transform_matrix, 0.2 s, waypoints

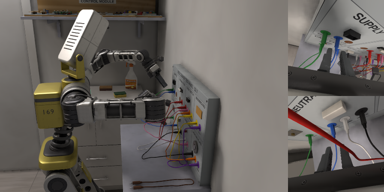R 488 32 112, 56 28 -78, -11 -91 -40, 20. L 528 167 273, 53 -40 -75, -11 -91 41, 20. Base. Camera 93 -1163 685, 22 92 -32, 97 -23 1
right matrix: 0.821 -0.110 0.560 0.488 -0.311 -0.909 0.277 0.032 0.479 -0.402 -0.780 0.112; gripper: 0.020
left matrix: 0.839 -0.114 0.532 0.528 0.130 -0.907 -0.400 0.167 0.528 0.405 -0.746 0.273; gripper: 0.020
base: 0.000 0.000 0.000

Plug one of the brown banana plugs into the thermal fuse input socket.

right matrix: 0.934 -0.127 0.335 0.389 -0.221 -0.940 0.260 0.045 0.281 -0.317 -0.906 0.112; gripper: 0.019
left matrix: 0.835 -0.117 0.537 0.493 0.081 -0.940 -0.331 0.170 0.544 0.320 -0.776 0.283; gripper: 0.019
